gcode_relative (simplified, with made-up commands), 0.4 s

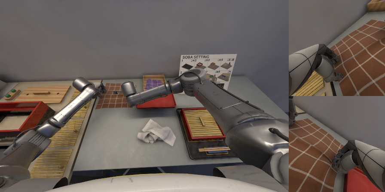R 656 83 836, 4 3 -100, 100 -8 4, 0, tips 17 42 134, 25 56 135, 7 56 135, -11 51 131. L 679 309 841, 0 -1 -100, -100 10 0, 42, tips 14 -21 135, 25 -79 135, 7 -79 136, -11 -80 131. Base. Head -3 50. Camera 132 -2 1454, 64 -3 -77, -5 -100 0

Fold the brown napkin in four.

T2 G91 G1 X5.1 Y-2.0 Z-2.5 A0.5 B0.8 C-1.0 S41.4
